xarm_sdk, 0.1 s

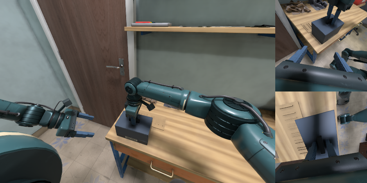R 430 162 891, 0 0 -100, -100 -4 0, 30. L 309 341 910, 51 -57 -65, -75 -66 -1, 90. Base. Head 20 34. Camera 112 30 1308, 77 28 -56, 34 -94 0
right.set_servo_cartesian([429.7, 162.0, 890.9, -179.9, -0.3, -87.9])
right.set_gripper_position(235)
left.set_servo_cartesian([309.2, 340.6, 910.0, -179.1, -49.8, -49.5])
left.set_gripper_position(695)
base.move(0.0, 0.0, 0.0)
head.move(20.1, 34.4)

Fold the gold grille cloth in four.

right.set_servo_cartesian([430.1, 162.1, 889.9, -179.9, -0.3, -88.0])
right.set_gripper_position(274)
left.set_servo_cartesian([309.3, 340.7, 909.7, -179.1, -49.8, -49.4])
base.move(0.0, -0.1, 0.0)
